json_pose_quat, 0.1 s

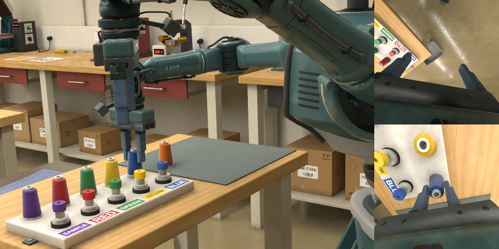R 486 -334 71, 0 0 -100, 79 -61 0, 34. L 448 130 280, 0 0 -100, 0 100 0, 110. Base. Camera 339 1143 479, 1 -98 -22, -100 0 -5
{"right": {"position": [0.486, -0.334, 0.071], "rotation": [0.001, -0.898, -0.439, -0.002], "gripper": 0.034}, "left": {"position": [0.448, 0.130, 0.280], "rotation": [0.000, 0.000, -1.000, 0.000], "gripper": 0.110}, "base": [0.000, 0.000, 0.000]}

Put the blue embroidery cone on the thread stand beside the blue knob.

{"right": {"position": [0.486, -0.334, 0.067], "rotation": [0.000, -0.898, -0.439, -0.002], "gripper": 0.027}}
